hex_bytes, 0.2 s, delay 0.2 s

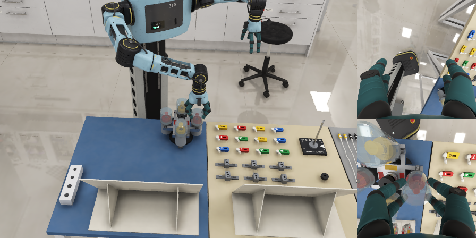R 108 1073 1185, 1 100 0, 100 -1 3, 39, tips 19 -27 130, 19 28 131, -19 27 131, -19 -26 130. L 381 920 1551, 0 100 0, 21 0 -98, 112, tips 19 66 131, 19 -66 131, -19 -66 131, -19 66 131. Base. Camera 1226, 1 68 73, 100 -2 0

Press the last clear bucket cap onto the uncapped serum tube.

80380183C800800800C8680080080080080C800800800800800800800800800800800800800000800800800800800800800800800800800800800800800
